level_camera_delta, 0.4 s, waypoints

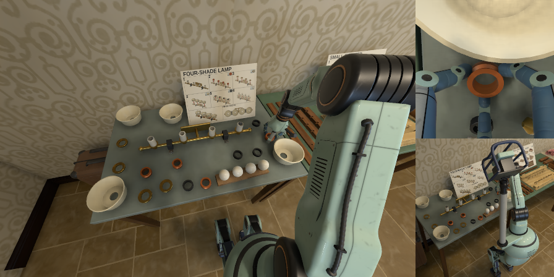R 347 617 460, -1 100 0, -100 -1 4, 42, tips 0 -28 146, 25 15 146, -26 15 146. Base. Head -6 54. Camera 635, 0 81 59, 100 0 0

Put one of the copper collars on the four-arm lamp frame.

R472459504500500500485t500516493i481488491m521488491
